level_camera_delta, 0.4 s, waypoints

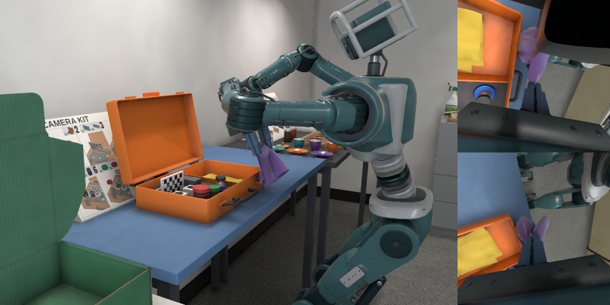R 134 260 1315, 29 92 -28, 82 -38 -42, 3. L 90 260 1225, 39 91 -12, 81 -40 -42, 2. Base. Camera 417, 0 21 98, 100 -1 0

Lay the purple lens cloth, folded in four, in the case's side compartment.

R412558547500500499501 L412558546499500500501 B500500500
